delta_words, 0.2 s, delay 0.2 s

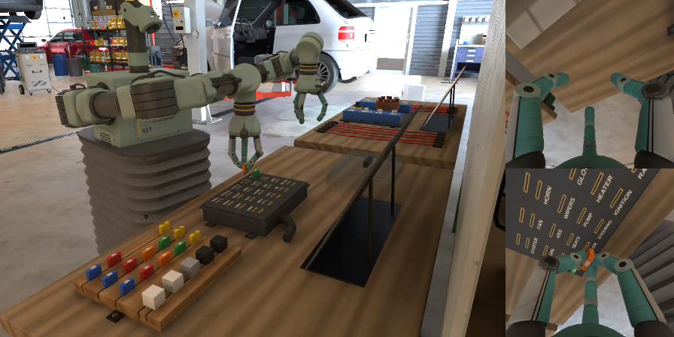R -25 369 1043, -1 100 0, -87 -1 50, 2, tips 0 -12 145, 4 6 144, -5 6 144. L 188 293 1322, 0 100 0, -49 0 -87, 71, tips 0 43 146, 37 -22 146, -37 -22 146. Base. Camera 1334, 0 34 94, 100 1 0

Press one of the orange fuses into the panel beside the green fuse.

R right 4 down 17 away 5 tipaway 0 open 46t500536472i464475454m537476456 L near 1 open 1i500500500m500500500 B500500500
